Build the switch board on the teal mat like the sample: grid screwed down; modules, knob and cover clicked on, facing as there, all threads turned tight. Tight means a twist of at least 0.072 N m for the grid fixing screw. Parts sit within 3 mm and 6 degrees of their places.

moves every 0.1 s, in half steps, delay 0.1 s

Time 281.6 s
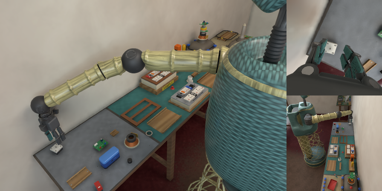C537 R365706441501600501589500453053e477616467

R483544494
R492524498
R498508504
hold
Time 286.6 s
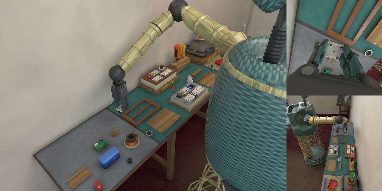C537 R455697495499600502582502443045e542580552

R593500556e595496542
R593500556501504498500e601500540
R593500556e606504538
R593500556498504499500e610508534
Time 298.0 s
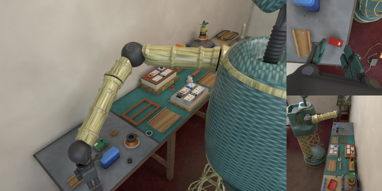C537 R427712379501600502558501418053e479605475

hold
R499500502
hold
R501500503
hold
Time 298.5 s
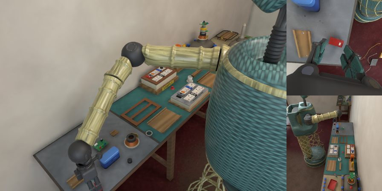C537 R427712380501600502558501418053e479605475

hold
hold
R501514498e498516499
R498528499
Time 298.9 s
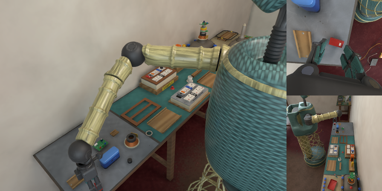C537 R427712380501600502558501418053e479605475

R500532500
R500524500
R500512500
hold
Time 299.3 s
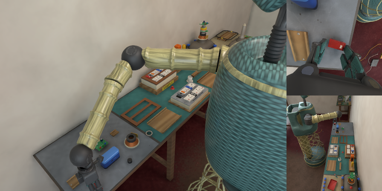C537 R427718380501600502558501418053e479609474

R501500498
R501500498500502500482
hold
hold
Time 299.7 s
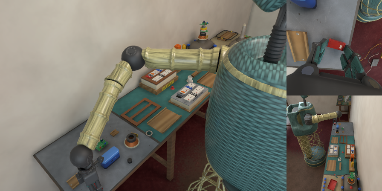C537 R427718380501600502557501418047e479609474

hold
R500484500
R500458500e503478512
R504428506e505460518
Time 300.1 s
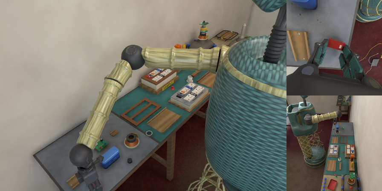C537 R427716380501600502557501418044e479608474

R512410517500498500500e511440532
R527418535e519440552
R547446563500498500500e529452574
R562476583501496498500e535470588
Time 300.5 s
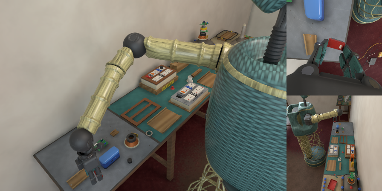C537 R431699385500600501558501418044e481597481

R566492592e541476593
R566500592501496498500e545482591
R567502590501496498500e549484591
R569502591501496498500e553484588
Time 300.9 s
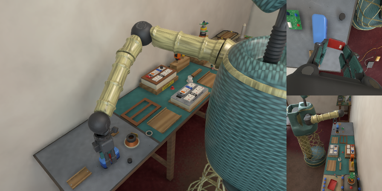C537 R446697405499600501560502420044e490590501

R570502594e559484589
R568500593501496498500e562484583
R566500592e565482581
R567502590501496498500e569486578
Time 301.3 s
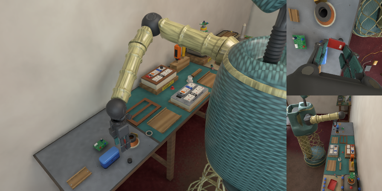C537 R460697425499600501562501422044e503587520

R568502593501496498500e577490580
R566500592501496498500e583490580
R567500590e586492575
R566500588501496498500e590492570
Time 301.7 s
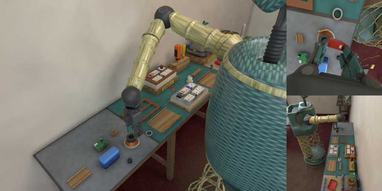C537 R475697445500600501564501423044e520584537

R567500590e597492567
R565500590501496498500e602494565
R565500590e608496561
R567502590501496498500e615498556
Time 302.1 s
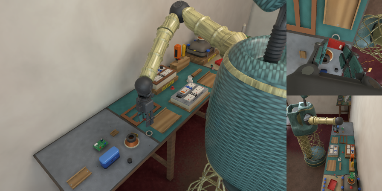C537 R490697464500600501566501425044e542583553

R567500590e620500550
R565500590503496499500e628504549
R565498590e633508542
R565500591500496500500e638512531
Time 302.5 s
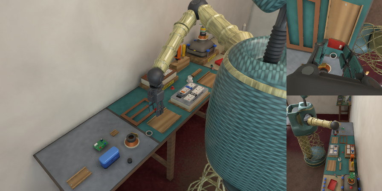C537 R505697484500600501569501427044e569583564

R565500591501496498500e644516528
R566500592503496499500e647522518
R566500592e649530508
R566500592503498499500e654542499
